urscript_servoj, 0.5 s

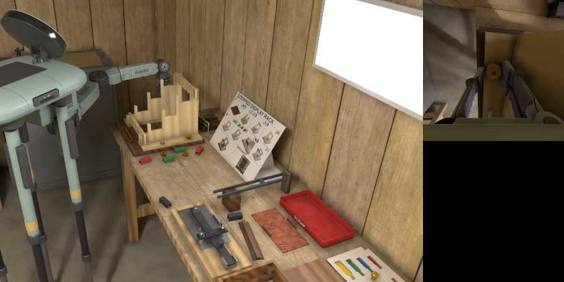R joints -19 101 93 55 72 93 -3, 866 -137 61, -6 -12 -99, -57 -81 13, 35. Torso joints 610. Base. Camera -982 -1281 1051, 80 37 -48, 44 -90 4
servoj([-0.3253, 1.7587, 1.6168, 0.9679, 1.2595, 1.6145, -0.0445])
rq_move(181)
set_torso([0.610])
set_base([0.000, 0.000, 0.0000])

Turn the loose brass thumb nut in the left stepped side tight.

servoj([-0.3174, 1.7985, 1.6945, 0.9622, 1.1852, 1.5817, -1.1207])
set_base([0.000, 0.000, -0.0001])
